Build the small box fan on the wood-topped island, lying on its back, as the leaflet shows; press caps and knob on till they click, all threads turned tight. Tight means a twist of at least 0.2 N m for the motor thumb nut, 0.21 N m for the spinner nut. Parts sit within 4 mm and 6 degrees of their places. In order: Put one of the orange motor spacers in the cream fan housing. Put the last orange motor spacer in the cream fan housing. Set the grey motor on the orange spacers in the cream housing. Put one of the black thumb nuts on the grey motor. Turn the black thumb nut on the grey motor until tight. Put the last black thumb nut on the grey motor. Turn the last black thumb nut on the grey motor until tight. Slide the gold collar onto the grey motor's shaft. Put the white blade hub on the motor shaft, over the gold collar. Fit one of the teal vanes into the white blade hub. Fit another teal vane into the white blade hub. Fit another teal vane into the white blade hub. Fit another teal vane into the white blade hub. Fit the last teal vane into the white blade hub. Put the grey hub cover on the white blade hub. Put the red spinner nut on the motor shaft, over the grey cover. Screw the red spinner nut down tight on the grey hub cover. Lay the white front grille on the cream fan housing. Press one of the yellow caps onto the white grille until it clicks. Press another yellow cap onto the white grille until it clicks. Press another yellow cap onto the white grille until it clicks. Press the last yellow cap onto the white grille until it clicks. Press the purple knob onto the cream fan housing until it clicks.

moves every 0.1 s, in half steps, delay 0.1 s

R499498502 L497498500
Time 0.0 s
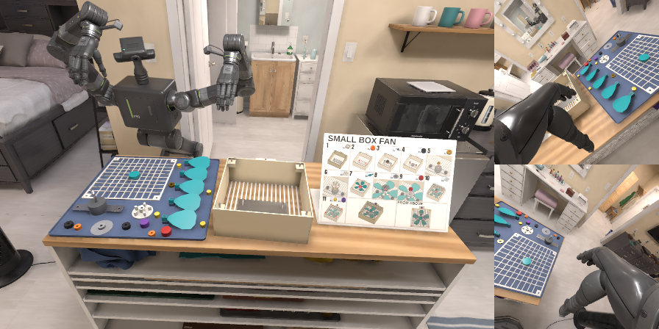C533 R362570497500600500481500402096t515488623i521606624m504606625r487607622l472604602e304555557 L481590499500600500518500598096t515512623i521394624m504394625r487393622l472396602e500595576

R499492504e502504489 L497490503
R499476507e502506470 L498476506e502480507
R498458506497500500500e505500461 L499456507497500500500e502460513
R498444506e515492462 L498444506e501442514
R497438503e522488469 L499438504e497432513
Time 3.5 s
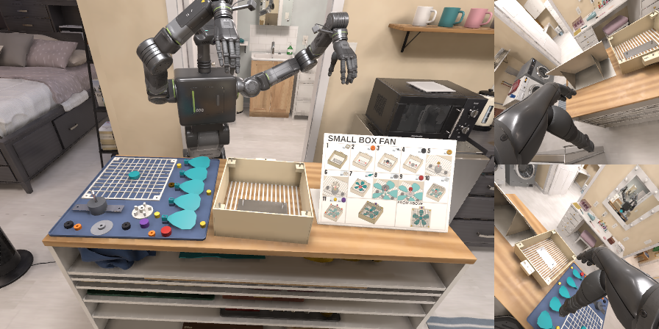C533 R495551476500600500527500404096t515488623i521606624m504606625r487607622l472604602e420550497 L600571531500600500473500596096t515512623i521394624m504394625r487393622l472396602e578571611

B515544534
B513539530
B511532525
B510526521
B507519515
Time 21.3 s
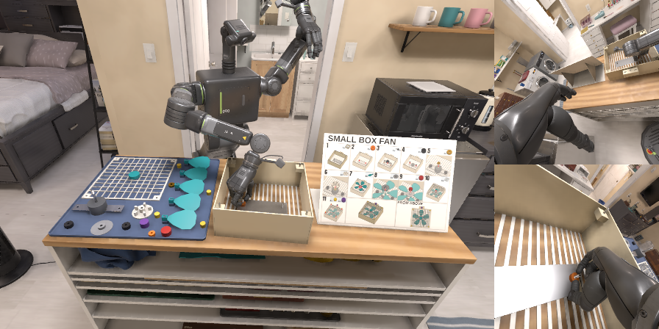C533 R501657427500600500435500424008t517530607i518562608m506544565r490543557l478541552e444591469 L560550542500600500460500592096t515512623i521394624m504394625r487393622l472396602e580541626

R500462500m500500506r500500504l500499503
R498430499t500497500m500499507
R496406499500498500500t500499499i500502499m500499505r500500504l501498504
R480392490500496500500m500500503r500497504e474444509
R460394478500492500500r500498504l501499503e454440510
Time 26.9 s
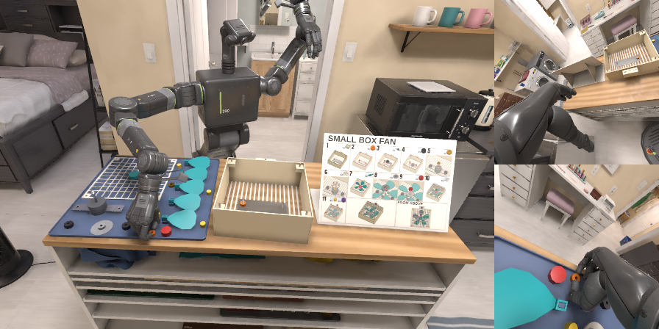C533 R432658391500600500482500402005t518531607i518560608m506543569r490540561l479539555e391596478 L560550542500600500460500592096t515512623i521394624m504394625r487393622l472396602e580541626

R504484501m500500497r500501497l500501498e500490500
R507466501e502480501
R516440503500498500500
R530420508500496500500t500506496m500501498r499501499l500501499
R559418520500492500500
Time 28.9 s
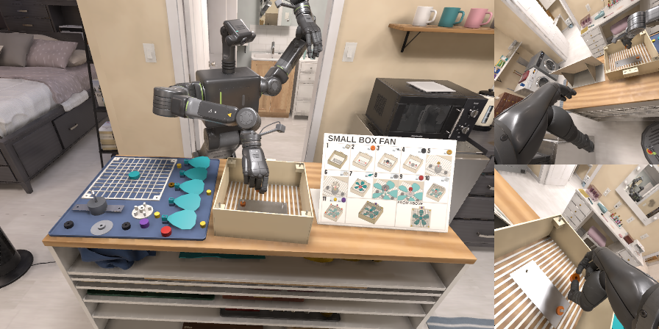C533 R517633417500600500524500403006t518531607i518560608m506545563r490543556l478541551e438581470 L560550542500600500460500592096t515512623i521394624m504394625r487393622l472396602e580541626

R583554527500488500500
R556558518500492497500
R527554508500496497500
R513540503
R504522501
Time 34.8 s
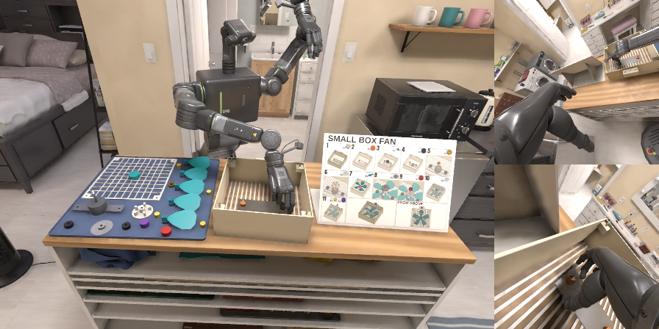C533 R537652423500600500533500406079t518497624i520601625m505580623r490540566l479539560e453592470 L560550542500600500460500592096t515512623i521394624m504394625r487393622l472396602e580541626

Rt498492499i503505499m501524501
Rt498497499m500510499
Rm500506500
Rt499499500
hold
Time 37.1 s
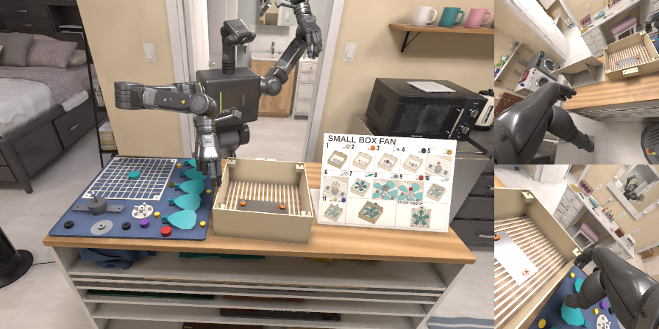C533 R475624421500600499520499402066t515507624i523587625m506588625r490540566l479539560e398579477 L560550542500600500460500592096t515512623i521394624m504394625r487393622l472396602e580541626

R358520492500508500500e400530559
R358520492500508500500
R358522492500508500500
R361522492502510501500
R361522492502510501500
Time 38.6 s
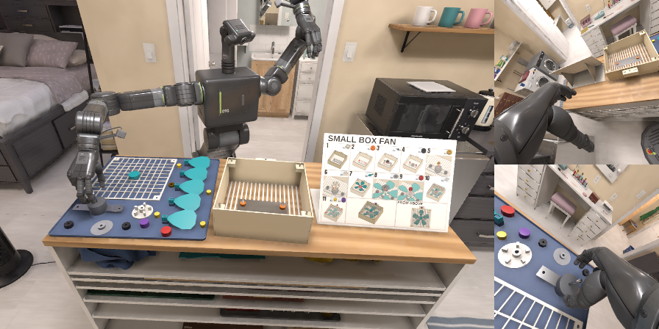C533 R381640417500600500500500400066t515507624i523587625m506588625r490540566l479539560e357602515 L560550542500600500460500592096t515512623i521394624m504394625r487393622l472396602e580541626

R500522500
hold
hold
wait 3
R505498497
R507498498
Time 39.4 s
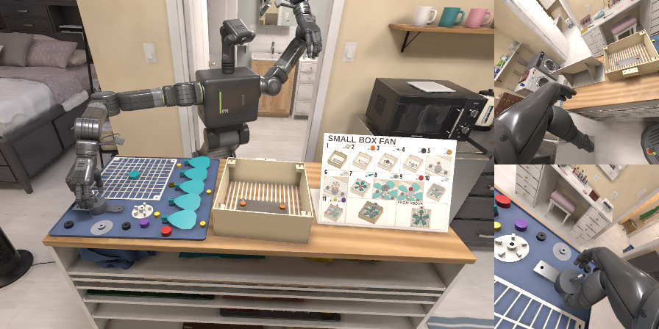C533 R379645417500600500500500400066t515507624i523587625m506588625r490540566l479539560e357602516 L560550542500600500460500592096t515512623i521394624m504394625r487393622l472396602e580541626

hold
hold
hold
R501508498500502500500
R500516500
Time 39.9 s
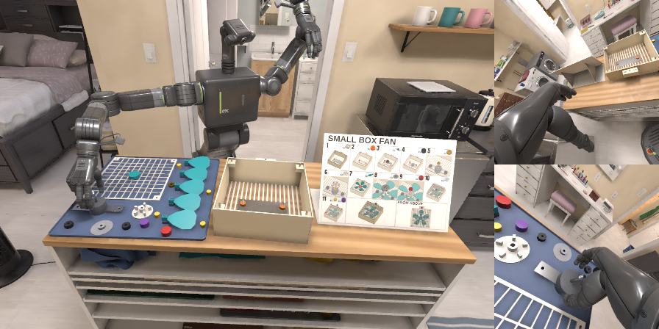C533 R380645417500600500500500400066t515507624i523587625m506588625r490540566l479539560e357602516 L560550542500600500460500592096t515512623i521394624m504394625r487393622l472396602e580541626

R502526501
R502528501
R503526500
R501520498
R501512498
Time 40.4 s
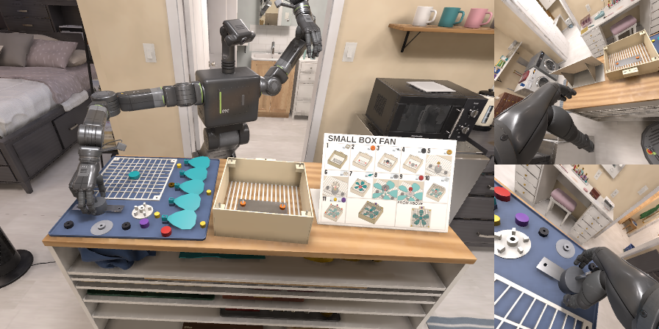C533 R380651417500600500499500400066t515507624i523587625m506588625r490540566l479539560e356602516 L560550542500600500460500592096t515512623i521394624m504394625r487393622l472396602e580541626

hold
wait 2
Rt500505500i500495500m500495500
hold
Rt500505500i500495500m500495500
Rt500504500i500495500m500495500
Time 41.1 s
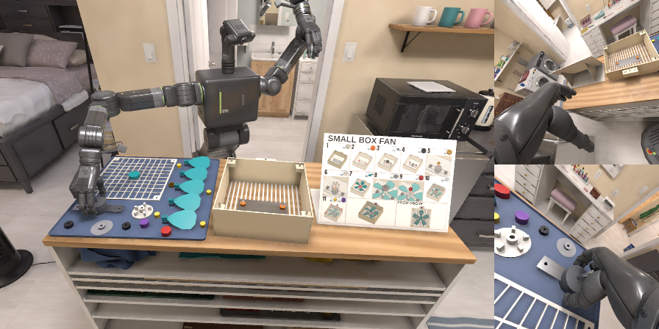C533 R380653417500600500499500400059t515510624i523584625m506584625r490540566l479539560e356602516 L560550542500600500460500592096t515512623i521394624m504394625r487393622l472396602e580541626

Rt500504500i501495500m500495500
Rt500504500i501495500m500495500
Rt500503500i500499500m500498500
Rt500512499i499495500m500495499r500500498l500500498
Rt501520497i499491499m500491498r500500497l501500497
Rt501522496i499490498m500490497r500500497
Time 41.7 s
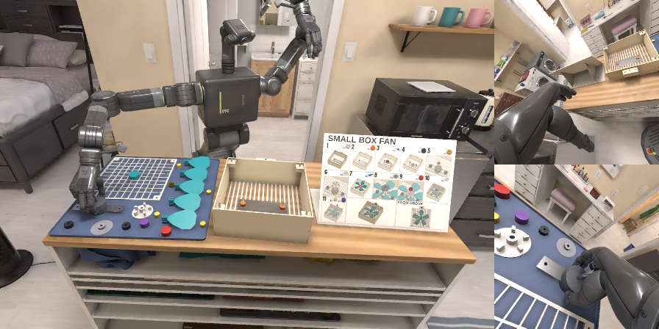C533 R380653417500600500499500400050t515514624i524579626m506579626r490540565l479539559e356602516 L560550542500600500460500592096t515512623i521394624m504394625r487393622l472396602e580541626

Rt502523496i499488498m500488497r500500497l501501497
Rr500500497
Rm500488497r500500497l500500498
Rr500500497l500500498
hold
R504496498r500501498l500501498
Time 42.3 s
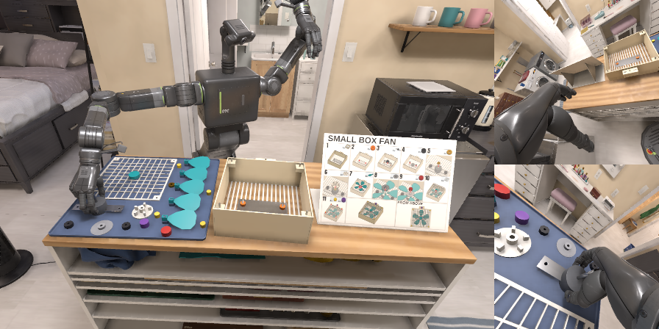C533 R380653417500600500499500400049t515515624i524578625m506579625r490540559l479540554e356602516 L560550542500600500460500592096t515512623i521394624m504394625r487393622l472396602e580541626

R506482500
R511464499
R533446499498502499500r499501498l500501498
R560436502
R597440505
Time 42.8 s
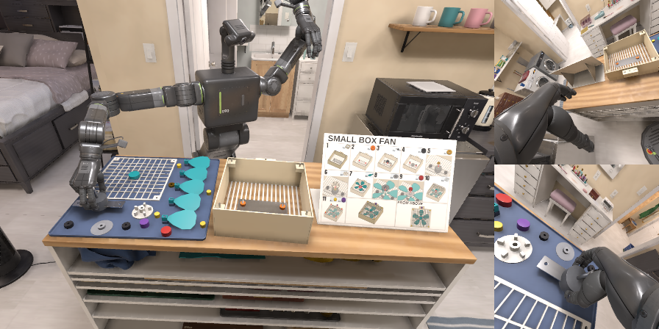C533 R385645417501600500498500400049t516514624i524578625m506579625r490541556l478542551e357602515 L560550542500600500460500592096t515512623i521394624m504394625r487393622l472396602e580541626

R621448508r500502499
R638454507502502501500
R642456508
R645456508500502500500
R644456509500502500500e555462431 Le497498500
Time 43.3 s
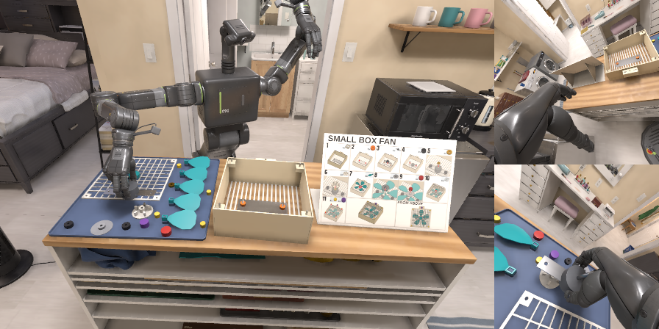C533 R413635419500600500497500400049t516514624i524578625m506578625r490543555l478542551e362598505 L560550542500600500460500592096t515512623i521394624m504394625r487393622l472396602e580541626

R645454508e566454428
R647452509500502500500
R645454510500502500500
R644456509500502500500
R644462509500502500500e606458436
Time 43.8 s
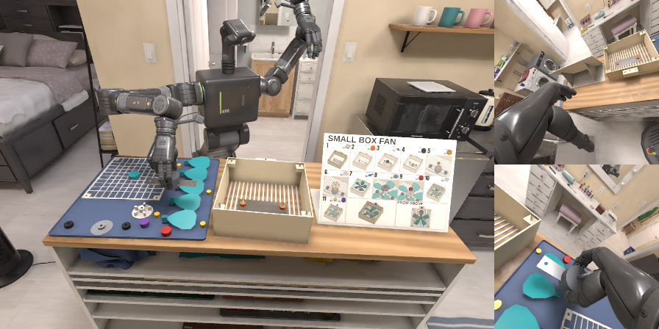C533 R447625421500600500495500400049t516514624i524578625m506578625r490543555l478542551e379588487 L560550542500600500460500592096t515512623i521394624m504394625r487393622l472396602e580541626

R648466510500502500500e614458443
R648474510e620462451
R648484510500502500500e626470459
R648494510e633476467
R647504509500502500500e636486476
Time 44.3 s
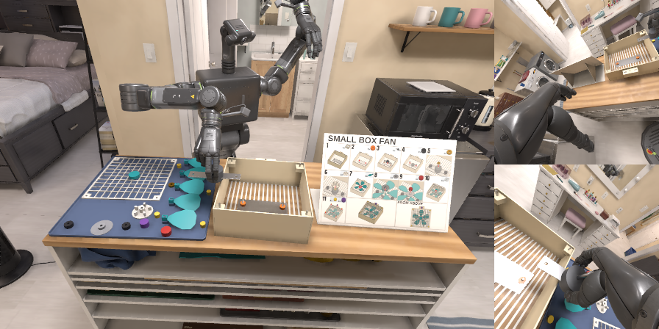C533 R482620422500600500493500400049t516514624i524578625m506578625r490543555l478542551e406579474 L560550542500600500460500592096t515512623i521394624m504394625r487393622l472396602e580541626

R641516509e635498483
R631534508498502499500e620512491
R605558507e599528494
R583580506498502499500e581538496
R553588504e554540497
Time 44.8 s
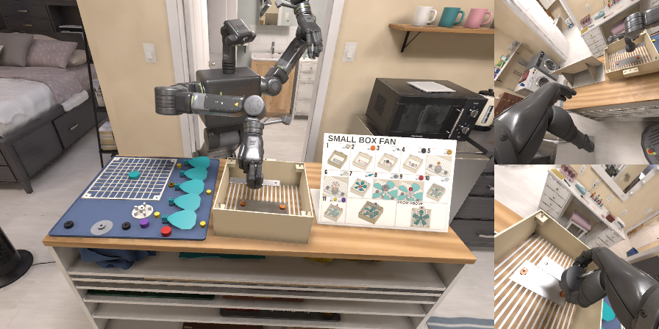C533 R513628424500600500492500400049t516514624i524578625m506578625r490543555l478542551e437580470 L561550542500600500460500592096t515512623i521394624m504394625r487393622l472396602e580541626

R531580501
R514560499
R507544501
R502520501
hold
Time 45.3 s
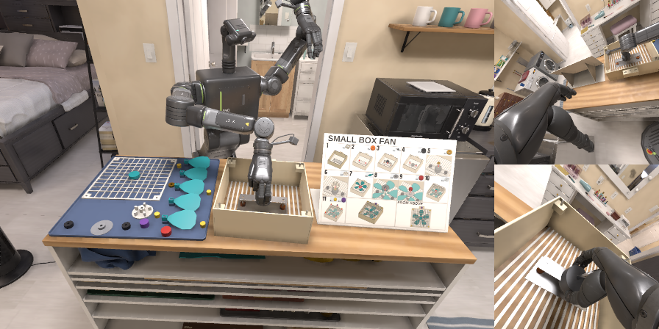C533 R520645424500600500491500400049t516514624i524578625m506578625r490543555l478542551e445589469 L560550542500600500460500592096t515512623i521394624m504394625r487393622l472396602e580541626

hold
hold
R500496500
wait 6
R497496503
hold
hold
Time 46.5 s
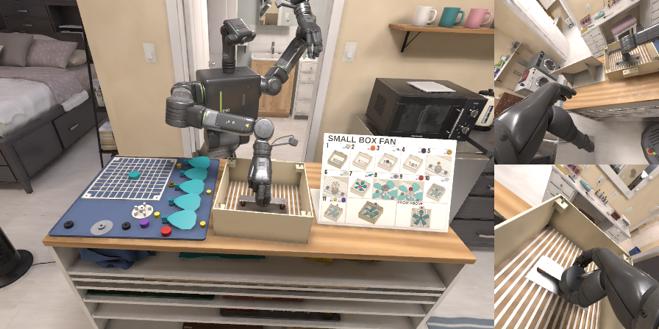C533 R519645425500600500491500400049t516514624i524578625m506578625r490543555l478542551e444589469 L560550542500600500460500592096t515512623i521394624m504394625r487393622l472396602e580541626

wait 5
R500498500
R502502501
R502504501
R500506500
R500504500
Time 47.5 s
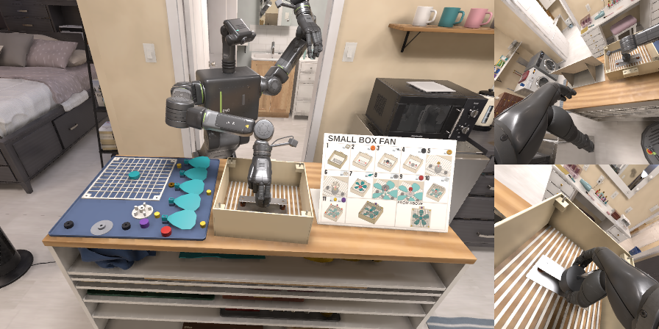C533 R519647425500600500491500400049t516514624i524578625m506578625r490543555l478542551e445590469 L560550542500600500460500592096t515512623i521394624m504394625r487393622l472396602e580541626

R500506500
R500506500
R499510502
R499508502
R500508500
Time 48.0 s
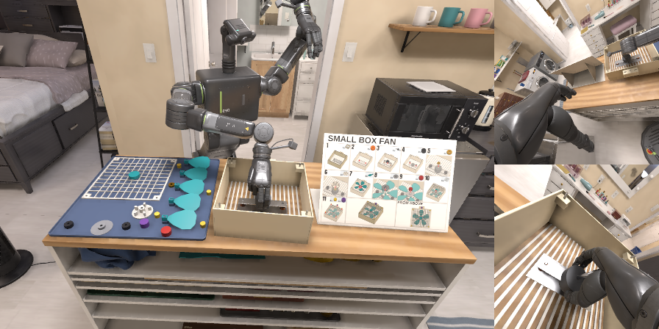C533 R519649425500600500491500400049t516514624i524578625m506578625r490543555l478542551e445591469 L560550542500600500460500592096t515512623i521394624m504394625r487393622l472396602e580541626

R500508500
R500506500
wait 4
R500500500
hold
hold
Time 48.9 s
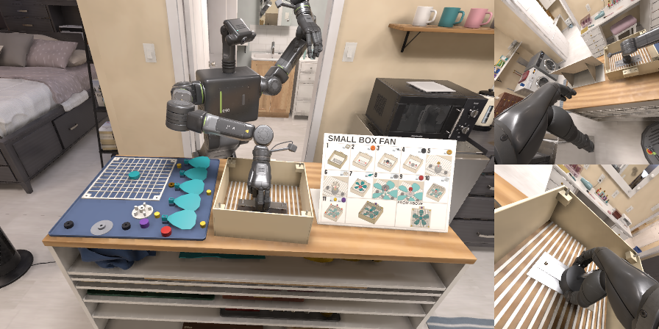C533 R519651424500600500491500400049t516514624i524578625m506578625r490543555l478542551e445593469 L560550542500600500460500592096t515512623i521394624m504394625r487393622l472396602e580541626

R500502500t500518497i498491499m501492498
Rt500506500i499497500m500497500
Rt500499500i500501500m500501500
R500498500t500499500
R499490502t500498500i500502500m500502500
R499478502t500498500i500502500m500502500
R500462500t500495500i500506500m500505500r500499501l500499501
R500452500t500494500i500507500m500506500r500499502e500472503
R500452500i500505500r500499505l500499504
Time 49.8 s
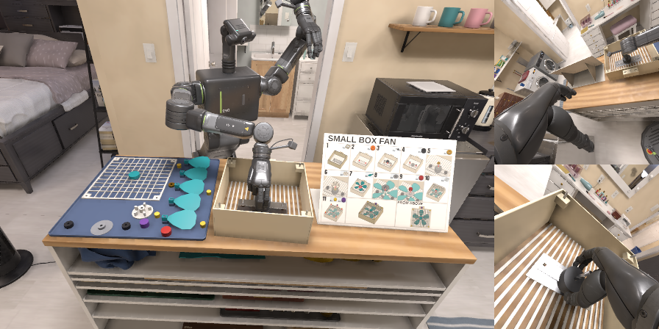C533 R519648425500600500491500400057t516510625i524582625m506583625r490543556l478541551e444591469 L560550542500600500460500592096t515512623i521394624m504394625r487393622l472396602e580541626

R500462500t499498500r500499504
R500476500r500499506l501499506
Rr500499505
Rr500499505l501499504
Rr500500502
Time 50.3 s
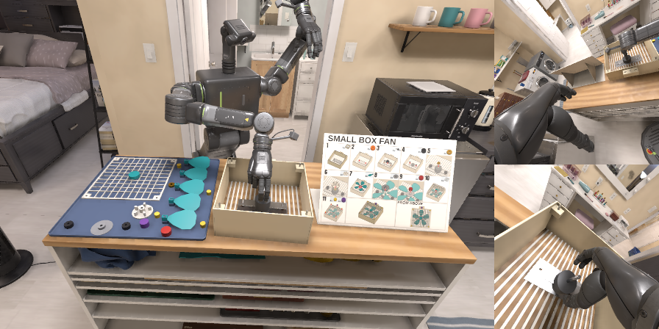C533 R519640425500600500491500400066t515506625i524587625m506587625r490541563l479539558e444587469 L560550542500600500460500592096t515512623i521394624m504394625r487393622l472396602e580541626

Rr500500501
Ri499501500m500499500
Rt500496501i498506501m499488496
Rt500490500i495512500m499466480
Rt501485499i494515499m500462462
Rt501487498i494511498m500473460
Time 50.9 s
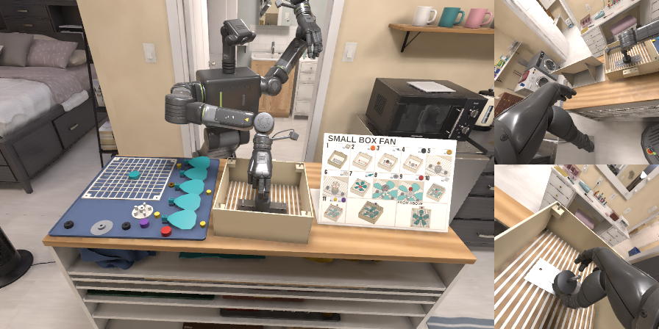C533 R519640425500600500491500400065t515498625i520597626m505561612r490540566l479539559e444587469 L560550542500600500460500592096t515512623i521394624m504394625r487393622l472396602e580541626

Rt500492498m501490475
hold
Rm500499494
Rm500500495
hold
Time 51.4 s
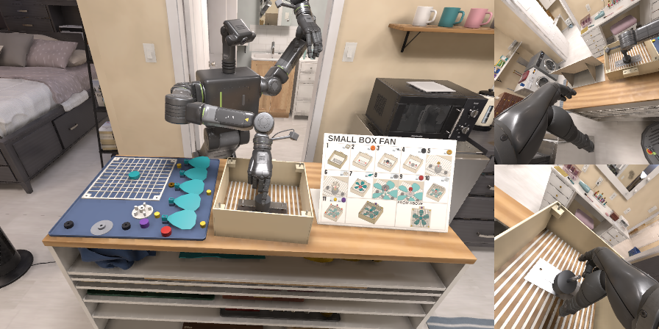C533 R519640425500600500491500400071t515488623i516604624m506543578r490540566l479539559e444587469 L560550542500600500460500592096t515512623i521394624m504394625r487393622l472396602e580541626

hold
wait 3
R498480499t500509501i499496501
R491462498t500515501i499490501
R473450495502502501500t500516501i500488501
R447454491502504501500t500513500i500491499
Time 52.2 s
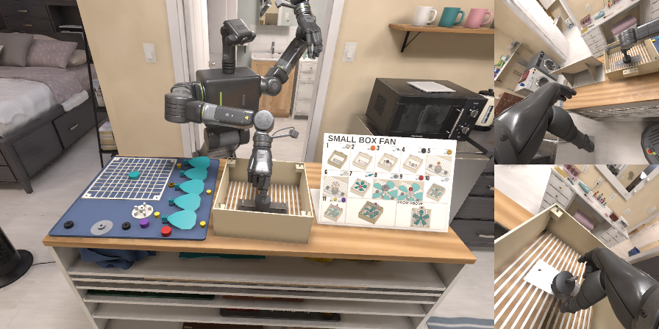C533 R518636424500600500491500400055t515499624i515596626m506543574r490540566l479539559e443584469 L560550542500600500460500592096t515512623i521394624m504394625r487393622l472396602e580541626

R415458481500504500500t500514500i500491499e423476499
R389460477500506500500t500513500i500489500e402476502
R372462476500506500500t500512500i500487500e387482507
R364466476502506501500t500510500i500488500e386494512
R359478475500508500500t500498500i500499500e382500519
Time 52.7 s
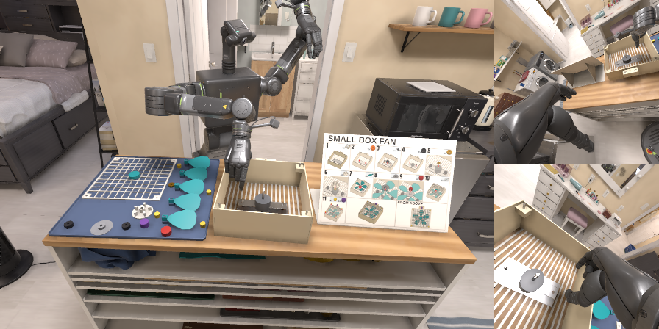C533 R498627421500600500488500401029t515517624i515580625m506543574r490540566l479539559e426580470 L560550542500600500460500592096t515512623i521394624m504394625r487393622l472396602e580541626

R359494475500508500500t500504499i500494499m500500499r500500499l500500499e390510523
R362510475502508501500t500499500i500498500m500501500r500500501l500500501e391518530
R362516472502506501500t500503500i500496500l500500501e399522534
R361520474502506501500t500499500i500500501m500500501r500500501e401524540
R361522474499508502500t501509499i501491499m500500499r500500498l500500498e409526543
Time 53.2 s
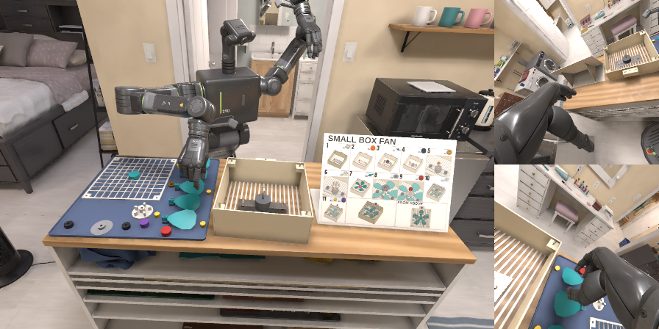C533 R464626415500600500482500402022t515521624i515573625m506544574r490540566l479539560e399583476 L560550542500600500460500592096t515512623i521394624m504394625r487393622l472396602e580541626

R362522475499508502500t500501500i500498500m500500501r500500499l500500499
R362520475500508500500t500503500i500495499m501500500
R362520475500506500500t499498501i499501501m500500501r500500501
R362520475500508500500
R362520475500508500500i500501500e448520547
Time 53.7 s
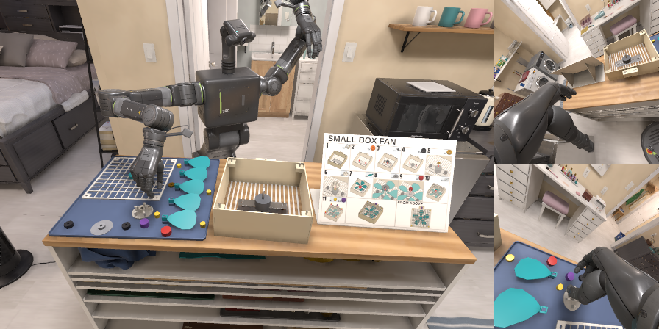C533 R430631409500600500476500403016t515525624i515568625m507543574r490540566l478539559e379590487 L560550542500600500460500592096t515512623i521394624m504394625r487393622l472396602e580541626

R364520473500508500500e455516543
R364520473499506502500
R364522473499506502500
R365520475499508502500
R368518475500508500500
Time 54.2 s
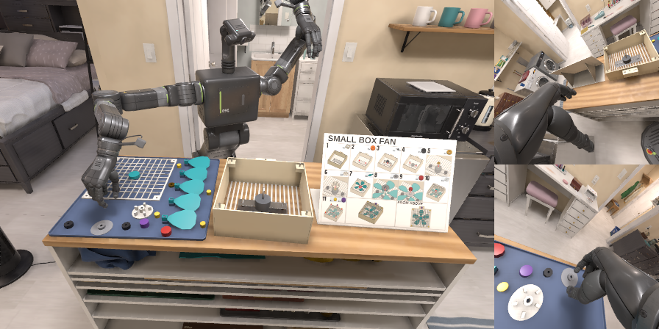C533 R393637403500600500470500405018t515524625i515569625m506544574r490540566l478539559e367596498 L560550542500600500460500592096t515512623i521394624m504394625r487393622l472396602e580541626

R381518478500506500500
R395518480499506502500
R424524487
R447532491499504502500
R473538495
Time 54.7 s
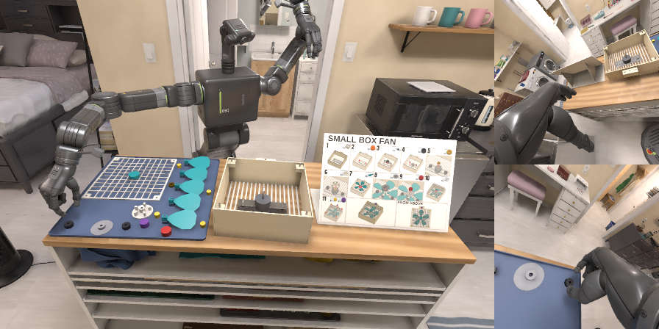C533 R368643399500600500466500406018t515524625i515569625m506544574r490540566l478539559e366598500 L560550542500600500460500592096t515512623i521394624m504394625r487393622l472396602e580541626

R490534496
R500520497
R501508498
R503500500
hold
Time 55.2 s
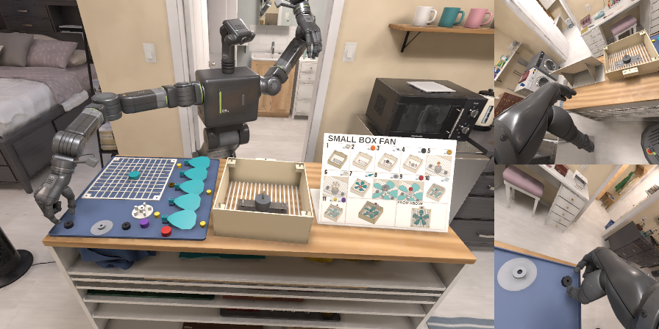C533 R365648398500600500465500406018t515524625i515569625m506544574r490540566l478539559e366599500 L560550542500600500460500592096t515512623i521394624m504394625r487393622l472396602e580541626

hold
hold
hold
R506496500
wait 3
R503506497
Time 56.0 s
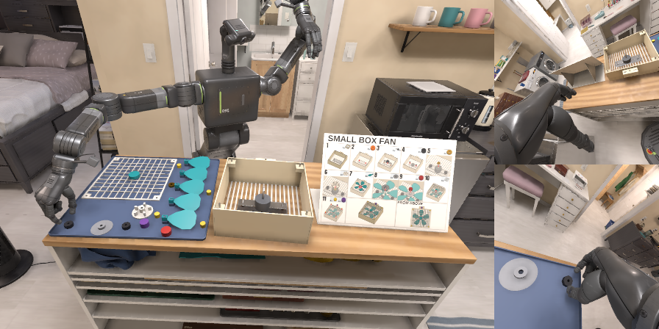C533 R365648398500600500465500406018t515524625i515569625m506544574r490540566l478539559e366599500 L560550542500600500460500592096t515512623i521394624m504394625r487393622l472396602e580541626

R503516497
R503526497
R504528498
R504526498
R504520498
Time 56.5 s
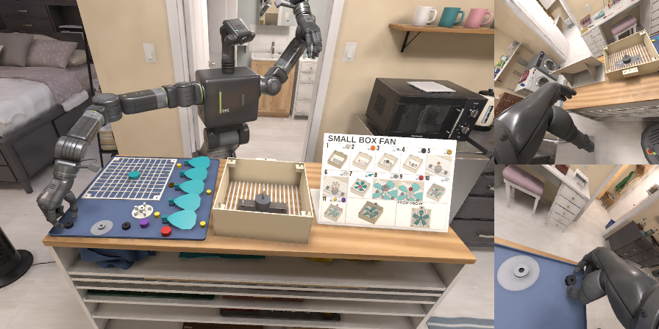C533 R365654398500600500465500406018t515524625i515569625m506544574r490540566l478539559e366600499 L560550542500600500460500592096t515512623i521394624m504394625r487393622l472396602e580541626

R503512500
R503504500
hold
hold
Rt500504500i499498500
Rt500506500i499496500
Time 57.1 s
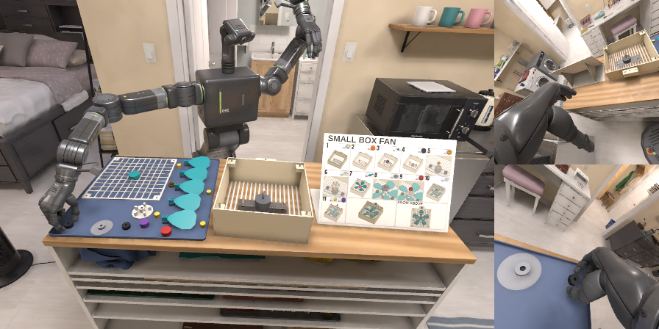C533 R365656398500600500465500406017t515524625i515569625m506544574r490540566l478539559e367600499 L560550542500600500460500592096t515512623i521394624m504394625r487393622l472396602e580541626

Rt500506500i500496500
Rt500506500i500495500
Rt500505500i500495500
Rt500503499i500497499
Rt501508497i502492497m500500498r500500498l501500499
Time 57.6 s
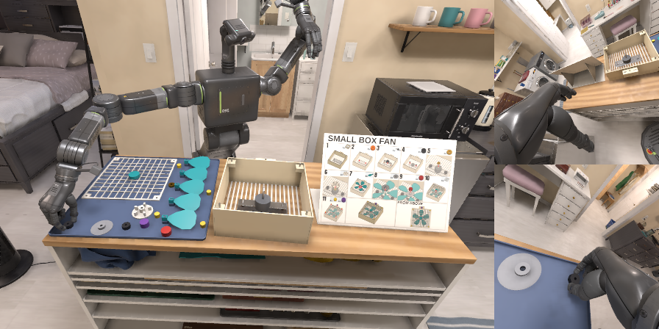C533 R365656398500600500465500406010t515530625i515566626m506543574r490540566l478539559e367600499 L560550542500600500460500592096t515512623i521394624m504394625r487393622l472396602e580541626

Rt501513496i502488496m500500497r500500497l501500497
Rt501513496m500500497r500500497
Rm500500497r500500497l501500497
Rm500500497r500500497
Rm500500497r500500497l500501498
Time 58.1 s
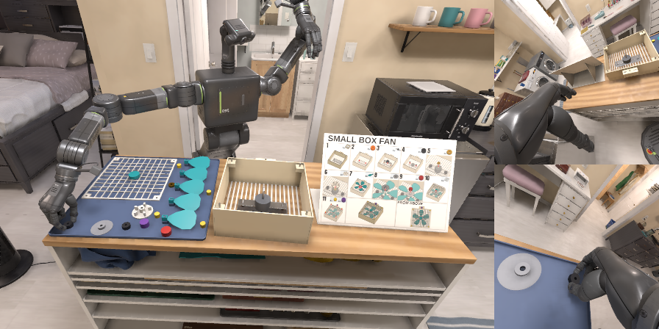C533 R365656398500600500465500406008t515531624i515565625m506544570r490540562l479539556e367600499 L560550542500600500460500592096t515512623i521394624m504394625r487393622l472396602e580541626

Ri502488497m500500497r500500497l500500498
hold
R503488500m500500497r500501497l500501498
R503470500e500488500 Le498500499
R503452500m500500497
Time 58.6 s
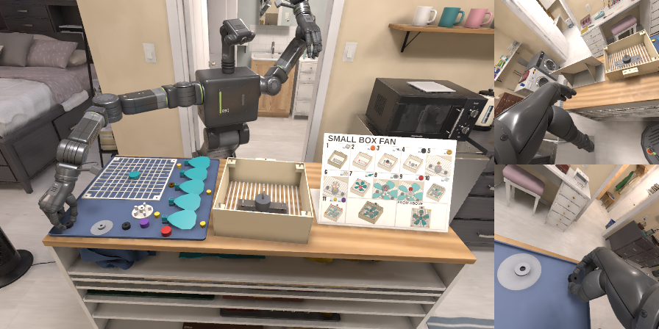C533 R365654398500600500465500406008t515531624i516565625m506544565r490541557l479540552e366599499 L560550542500600500460500592096t515512623i521394624m504394625r487393622l472396602e580541626

R501444498m500501498r499501499l500501499
R501454498
R501474498
R503492500t502512497m500500499r500501499
hold
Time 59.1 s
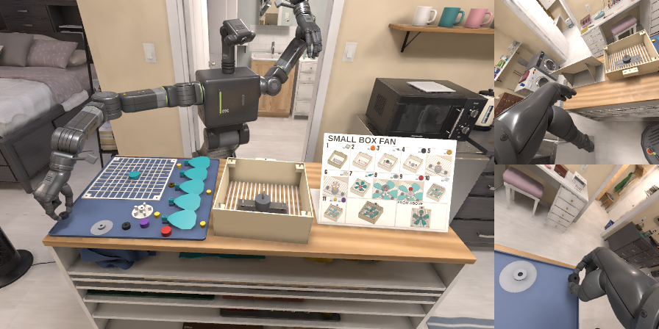C533 R365645398500600500465500406009t515531624i516565625m506545563r490542556l478541551e366597499 L560550542500600500460500592096t515512623i521394624m504394625r487393622l472396602e580541626

hold
B501503500
B505511500
B510522500
B516534500
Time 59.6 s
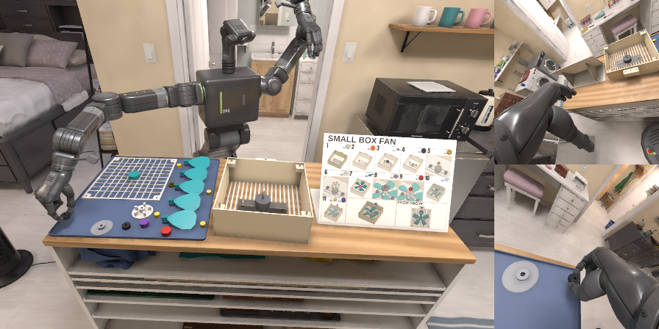C533 R367646398500600500465500406009t516531624i516565625m506545563r490542556l478541551e368597499 L561549542501600500460500592096t515512623i521394624m504394625r487393622l472396602e582541626

B520544499
B524552499
B526556500
B527559500
B528560499
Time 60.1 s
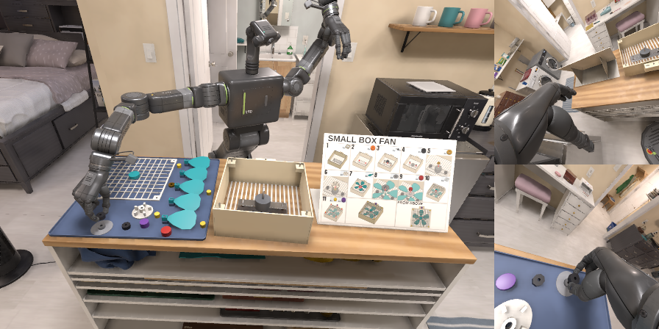C533 R401645397499600500465500406009t516531624i516565625m506545563r490542556l478541551e401597499 L597550540500600500460500592096t515512623i521394624m504394625r487393622l472396602e614541626

B526557499
B523552500
B519543500
B515534500
B510522500
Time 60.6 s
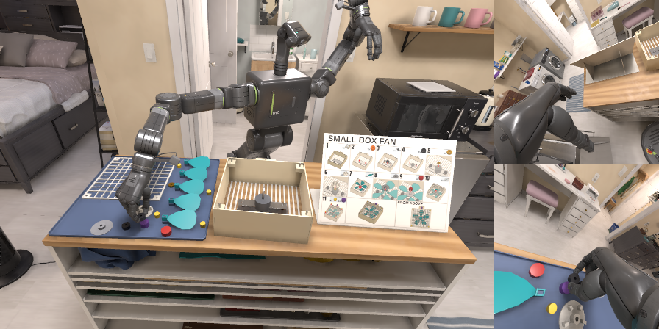C533 R426645397499600500464499407009t516531624i516565625m506545563r490542556l478541551e424598499 L622550541500600500460500592096t515512623i521394624m504394625r487393622l472396602e638540625

B505510500
hold
hold
hold
hold
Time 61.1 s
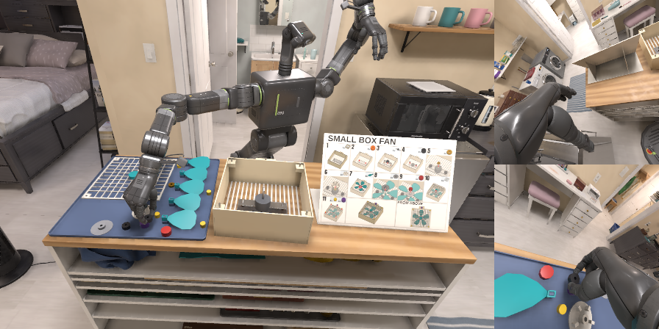C533 R430646397500600500464500407009t516531624i516565625m506545563r490542556l478541551e431598499 L625550540500600500460500592096t515512623i521394624m504394625r487393622l472396602e644540625

R504496501
hold
hold
hold
hold
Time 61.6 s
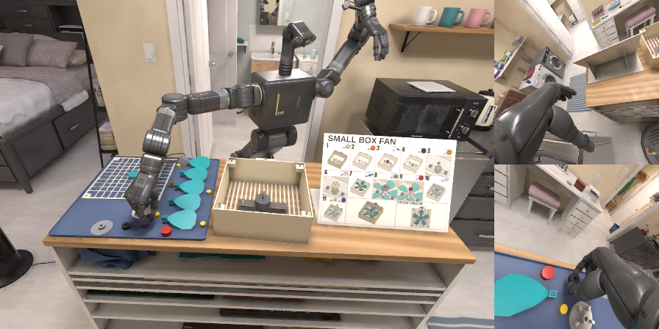C533 R431645397500600500464500407009t516531624i516565625m506545563r490542556l478541551e431598499 L626550540500600500460500592096t515512623i521394624m504394625r487393622l472396602e644541625

hold
R509486505500492500500
R523472513500484500500
R545458524501470498500
R567452532501456498500
